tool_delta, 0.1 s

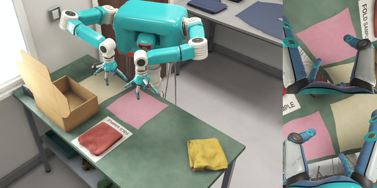R -204 1096 1441, -1 100 0, 31 0 95, 77, tips 0 -49 123, 96 0 109, 0 42 123, -96 0 109. L -28 1094 1312, 0 100 -1, -38 -1 -92, 74, tips 0 48 124, 96 0 109, 0 -39 123, -96 0 109. Base. Camera 1257, -2 64 76, 100 3 0

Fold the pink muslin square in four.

R494509511500500507483t500508500m500488500 L512499511500500505483t500492500i500500500m500512500r501500500 B500500500
